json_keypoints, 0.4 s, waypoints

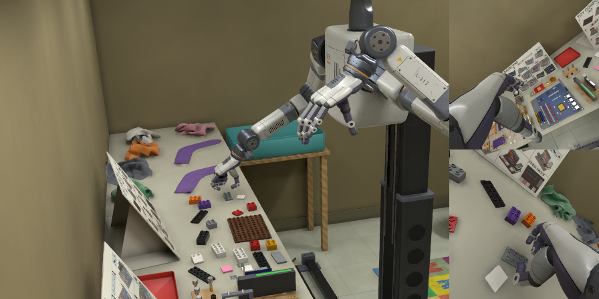R 422 -444 33, 0 0 -100, 100 0 0, 25, tips 16 19 106, 16 75 108, 6 44 74, -10 40 66, -22 39 60. L 310 450 537, 0 0 -100, -100 0 0, 96, tips 15 12 123, 21 -106 124, 4 -106 125, -13 -107 122, -28 -104 102. Base. Camera 715 1605 948, -14 -93 -34, -98 17 -7
{"right": {"points": [421.1, -443.8, 152.6, 398.9, -443.9, 32.5, 444.4, -444.0, 32.7], "thumb": [16.4, 19.0, 106.3], "index": [16.2, 75.1, 107.7], "middle": [6.3, 43.8, 74.3], "ring": [-9.9, 40.0, 65.9], "little": [-21.5, 39.3, 59.9]}, "left": {"points": [310.3, 450.3, 657.1, 252.4, 450.4, 537.0, 368.4, 450.3, 537.1], "thumb": [15.0, 12.0, 123.1], "index": [21.1, -105.7, 124.2], "middle": [4.0, -106.2, 125.3], "ring": [-12.6, -106.9, 121.5], "little": [-28.1, -104.4, 102.2]}, "base": [0.0, 0.0, 0.000]}

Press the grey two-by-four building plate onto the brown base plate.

{"right": {"points": [418.4, -448.6, 151.8, 396.1, -448.9, 31.7, 441.6, -448.9, 31.8], "thumb": [16.5, 19.7, 106.3], "index": [16.1, 75.3, 107.7], "middle": [6.3, 43.6, 75.0], "ring": [-9.9, 40.0, 65.6], "little": [-21.3, 39.4, 60.1]}, "left": {"points": [310.5, 450.5, 656.9, 252.6, 450.6, 536.9, 368.6, 450.6, 537.0]}, "base": [0.0, -0.2, 0.000]}
